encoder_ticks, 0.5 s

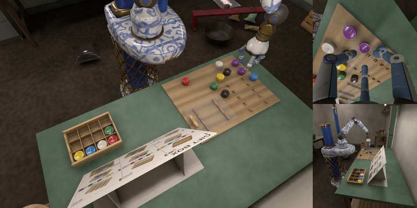R joints -64 48 -23 94 24 43 21, 400 373 863, 1 -1 -100, 99 16 1, 45, tips 0 -30 146, 26 15 147, -27 15 147. Torso joints 568. Base. Camera 749 -318 1511, -46 25 -85, 47 88 0
1316,2596,1786,3115,2321,2538,2291,45,0,-30,146,26,15,147,-27,15,147,568,0,0,2048

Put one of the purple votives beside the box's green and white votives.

1307,2604,1778,3108,2334,2536,2276,45,0,-30,146,26,15,147,-26,15,146,567,0,0,2048
